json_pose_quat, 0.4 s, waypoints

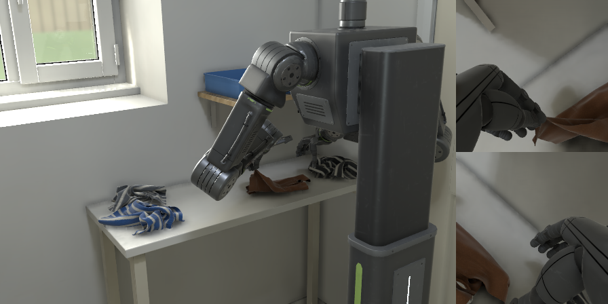R 426 -186 895, 24 -1 -97, 97 -3 24, 75, tips 13 -4 104, 17 83 105, 3 84 105, -11 83 102, -23 83 89. L 429 26 912, 23 -18 -96, -97 6 -24, 0, tips 9 -41 104, 17 -39 104, 1 -41 107, -11 -39 102, -24 -40 92. Base. Camera -828 902 1420, 82 -50 -29, -53 -85 -3
{"right": {"position": [0.426, -0.186, 0.895], "rotation": [0.086, 0.713, 0.691, 0.083], "gripper": 0.075, "thumb": [0.013, -0.004, 0.104], "index": [0.017, 0.083, 0.105], "middle": [0.003, 0.084, 0.105], "ring": [-0.011, 0.083, 0.102], "little": [-0.023, 0.083, 0.089]}, "left": {"position": [0.429, 0.026, 0.912], "rotation": [0.025, -0.670, 0.728, -0.144], "gripper": 0.000, "thumb": [0.009, -0.041, 0.104], "index": [0.017, -0.039, 0.104], "middle": [0.001, -0.041, 0.107], "ring": [-0.011, -0.039, 0.102], "little": [-0.024, -0.040, 0.092]}, "base": [0.000, 0.000, 0.000]}

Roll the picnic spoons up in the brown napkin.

{"right": {"position": [0.415, -0.179, 0.879], "rotation": [0.079, 0.714, 0.691, 0.080], "gripper": 0.050, "thumb": [0.013, 0.010, 0.104], "index": [0.017, 0.070, 0.105], "middle": [0.003, 0.067, 0.105], "ring": [-0.011, 0.069, 0.102], "little": [-0.023, 0.070, 0.092]}, "left": {"position": [0.429, 0.026, 0.911], "thumb": [0.015, -0.061, 0.095], "index": [0.016, -0.028, 0.099], "middle": [0.004, -0.032, 0.102], "little": [-0.023, -0.041, 0.092]}}
